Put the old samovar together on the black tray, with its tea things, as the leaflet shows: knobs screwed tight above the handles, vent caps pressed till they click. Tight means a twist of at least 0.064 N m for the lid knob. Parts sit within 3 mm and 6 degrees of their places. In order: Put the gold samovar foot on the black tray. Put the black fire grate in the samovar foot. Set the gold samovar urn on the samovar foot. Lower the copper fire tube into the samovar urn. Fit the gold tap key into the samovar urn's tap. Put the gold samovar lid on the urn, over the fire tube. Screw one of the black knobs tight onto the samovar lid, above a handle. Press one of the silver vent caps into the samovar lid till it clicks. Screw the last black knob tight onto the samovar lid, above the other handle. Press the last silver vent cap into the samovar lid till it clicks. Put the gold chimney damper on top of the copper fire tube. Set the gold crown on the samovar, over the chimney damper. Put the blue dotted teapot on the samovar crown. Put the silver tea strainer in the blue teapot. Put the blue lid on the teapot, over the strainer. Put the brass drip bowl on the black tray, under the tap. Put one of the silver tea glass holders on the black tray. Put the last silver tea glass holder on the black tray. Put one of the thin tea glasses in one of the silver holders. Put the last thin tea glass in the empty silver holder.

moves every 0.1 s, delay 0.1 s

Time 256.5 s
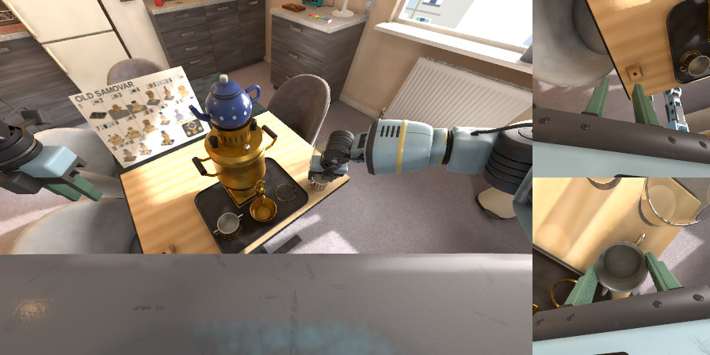C554 R548636349502598522599501487069e604549298 L403582296500600500600500502034e355536236 E500554

R482467489499501500500e497481503
R471473486e489484507
R462483484e482491510
R458496485e475499512
R457505488500500501500e470505513
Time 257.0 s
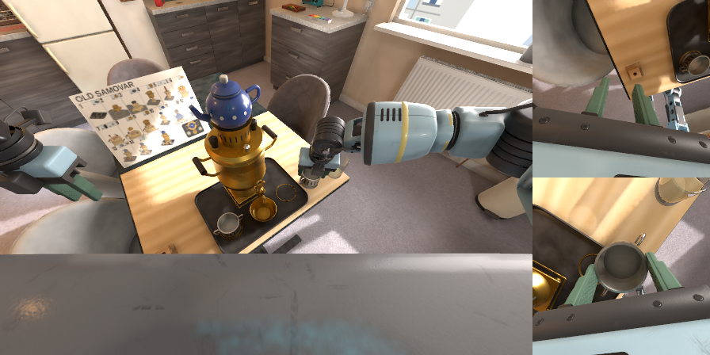C554 R534623342502598521599501487069e600541300 L403582296500600500600500502034e355536236 E500554

R460516493
R465523498
R477523500
R490519500
R498511500
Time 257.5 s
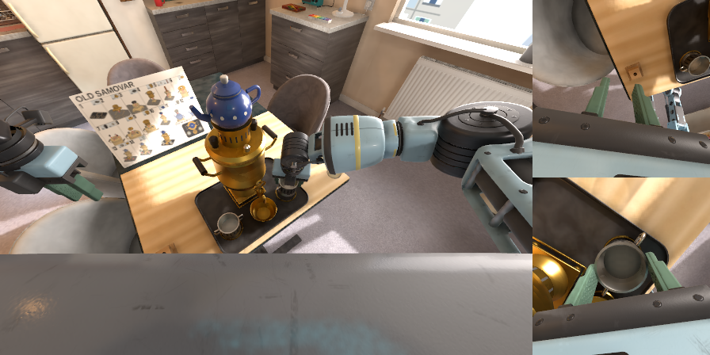C554 R517633339502598520599501486069e584548306 L403582296500600500600500502034e355536236 E500554

hold
hold
hold
R500504500500501499500
R499508500
R499509500499500499500
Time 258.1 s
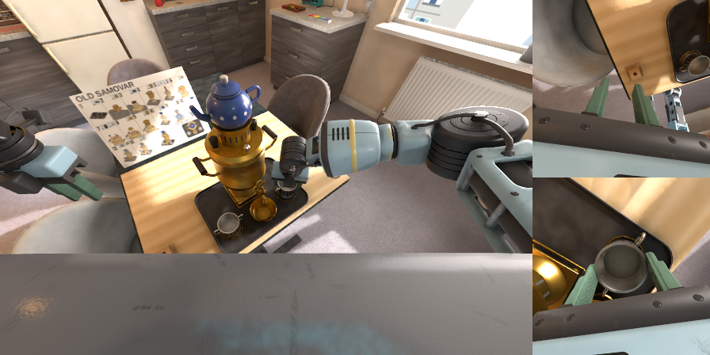C554 R516635339502598521599501486069e582550306 L403582296500600500600500502034e355536236 E500554

R500506500
R500503500
hold
hold
R500500500500500500515
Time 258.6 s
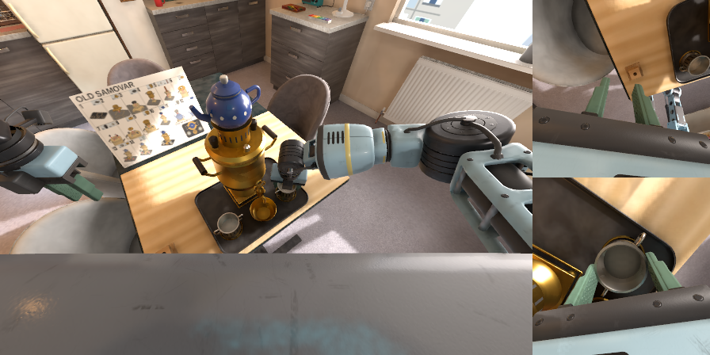C554 R516638340503598520599500486069e581552306 L403582296500600500600500502034e355536236 E500554

hold
hold
hold
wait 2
R499488498
R501476496
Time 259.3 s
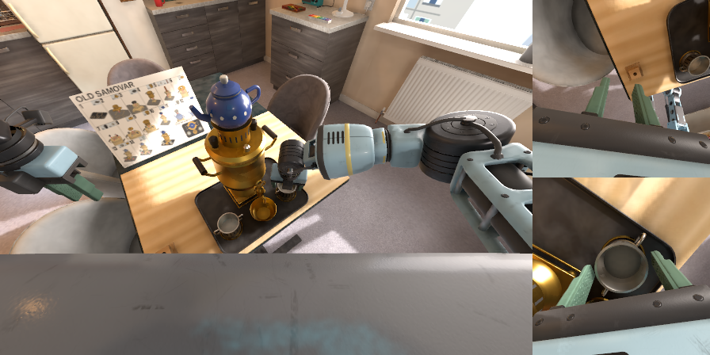C554 R516638339503598520599500486084e581552306 L403582296500600500600500502034e355536236 E500554

R512469498501498500500
R525469502502496500504
R533470510503495500500
R537473517503495500500
R537478524502495500500
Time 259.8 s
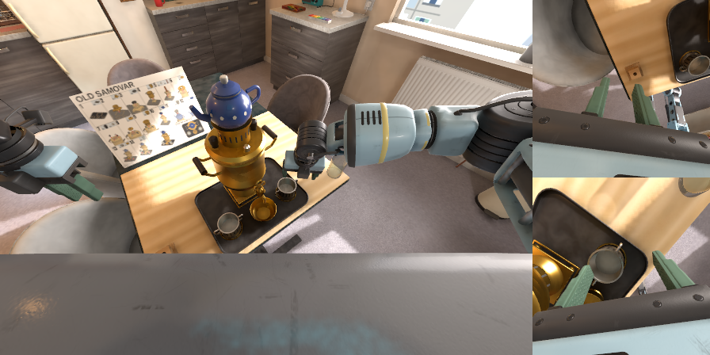C554 R527621342501597524600501492088e593542303 L403582296500600500600500502034e355536236 E500554

R535481529502494500500
R533485535503494500500e515491492
R532489538503495500500
R530494540503495500500
R527499542503494500500
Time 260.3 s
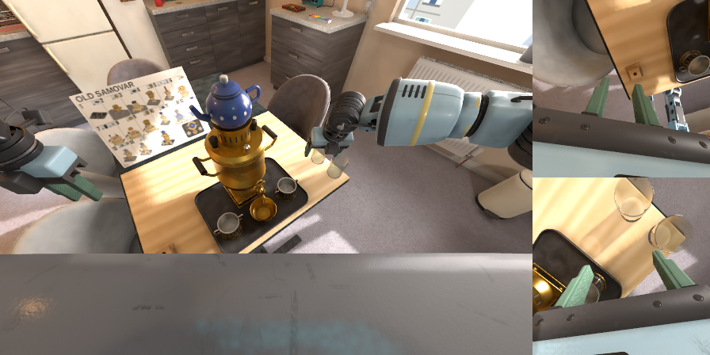C554 R545613360498596529600501503088e604537298 L403582296500600500600500502034e355536236 E500554

R523509542503494500500
R517517539504495500500
R509521528503496500500
R503520516
R499513507
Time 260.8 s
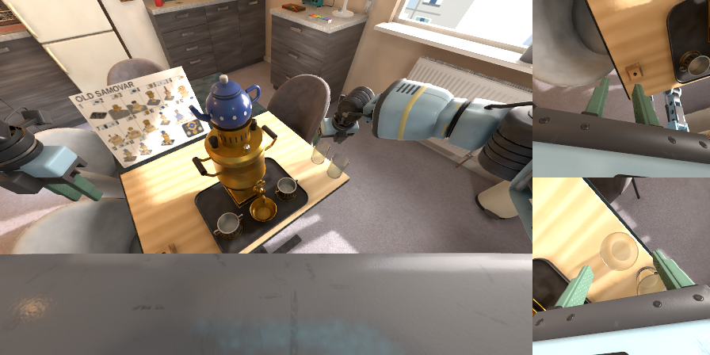C554 R554620380494594533599502512088e600544300 L403582296500600500600500502034e355536236 E500554

hold
R499500500501500500500
hold
R500501500
R499505501501500499500
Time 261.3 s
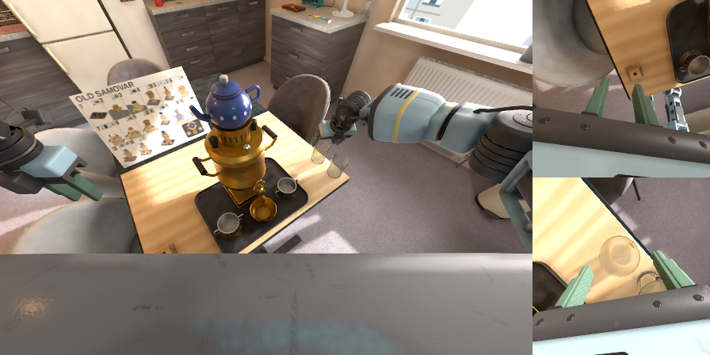C554 R554622381494594534599502512088e598546301 L403582296500600500600500502034e355536236 E500554

R497509501
R498513503
R499515505
R499514504
R499510503501500500500
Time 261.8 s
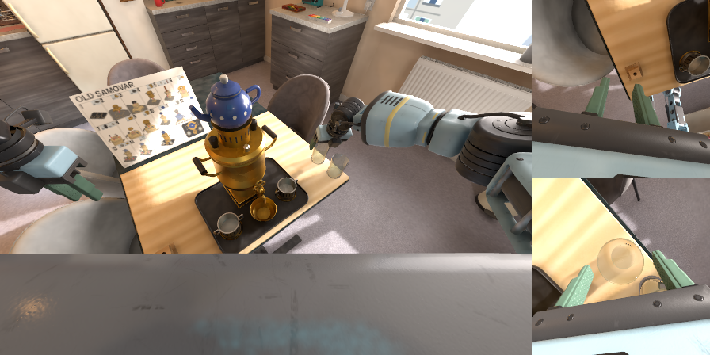C554 R553628383495594535599501512088e595549302 L403582296500600500600500502034e355536236 E500554

R500505502
hold
R500500500
R500500500500500500497
hold
hold
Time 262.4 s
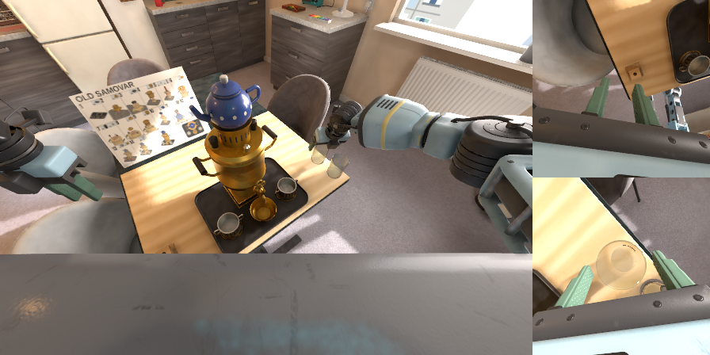C554 R553630383495593535599501512088e594551302 L403582296500600500600500502034e355536236 E500554

R500500500500500500497
hold
R500500500500500500497
hold
R500500500500500500497
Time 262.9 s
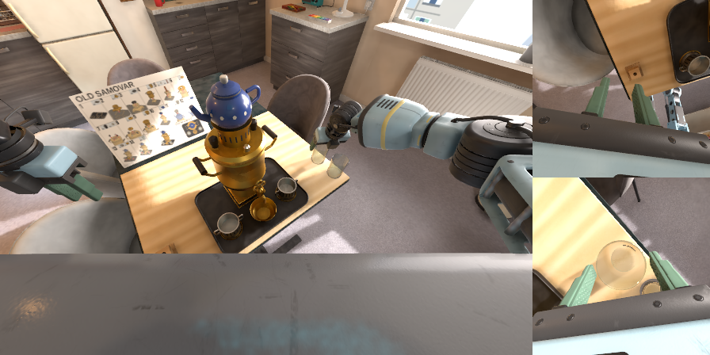C554 R553630383495593535599501512079e594551302 L403582296500600500600500502034e355536236 E500554

hold
R500500500500500500497
hold
R500500500500500500497
hold
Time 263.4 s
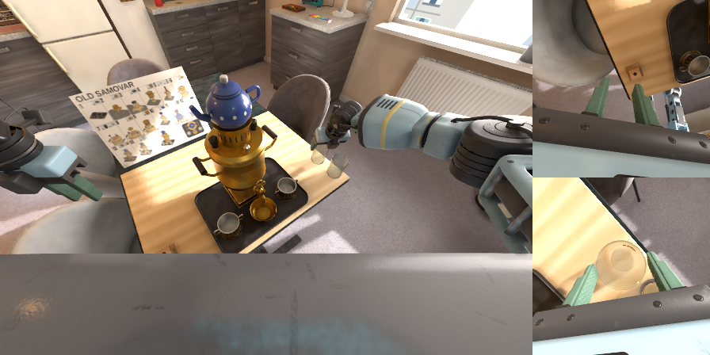C554 R553630383495593535599501512073e594551302 L403582296500600500600500502034e355536236 E500554

R500500500500500500497
hold
R500500500500500500497
hold
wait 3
R500489500
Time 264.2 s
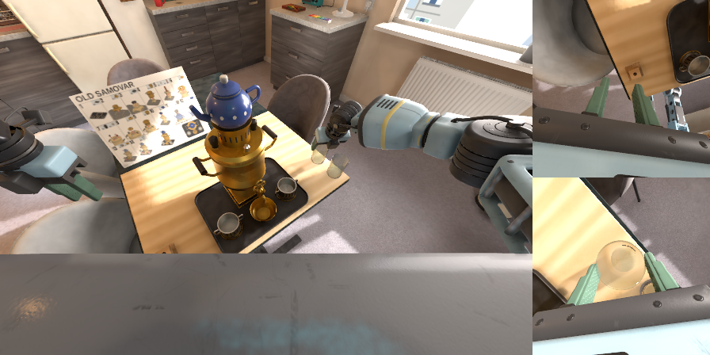C554 R553630383495593535599501512066e594551302 L403582296500600500600500502034e355536236 E500554

R498476498
R491467491
R483466482e510475497
R477467476e508475497
R474471472499500500500e506478497
